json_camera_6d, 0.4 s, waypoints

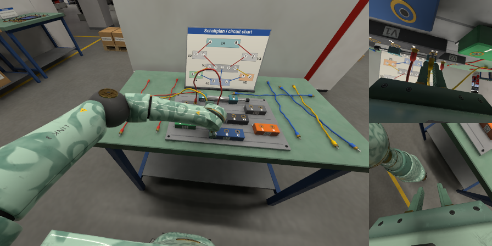R 432 197 251, -39 47 79, 43 -67 61, 34. L 105 -64 626, 8 -23 97, -100 -8 6, 13. Base. Head 6 47. Camera 499, 0 -68 -74
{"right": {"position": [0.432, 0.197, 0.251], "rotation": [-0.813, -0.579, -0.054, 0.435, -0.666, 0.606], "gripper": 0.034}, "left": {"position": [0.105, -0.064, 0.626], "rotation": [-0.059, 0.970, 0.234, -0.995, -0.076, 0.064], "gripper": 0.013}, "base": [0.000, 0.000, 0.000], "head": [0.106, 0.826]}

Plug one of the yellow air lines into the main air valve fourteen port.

{"right": {"position": [0.432, 0.197, 0.251], "rotation": [-0.813, -0.579, -0.054, 0.435, -0.666, 0.606], "gripper": 0.034}, "left": {"position": [0.105, -0.059, 0.630], "rotation": [-0.060, 0.970, 0.235, -0.995, -0.077, 0.064], "gripper": 0.000}, "base": [0.000, 0.000, 0.000], "head": [0.106, 0.826]}
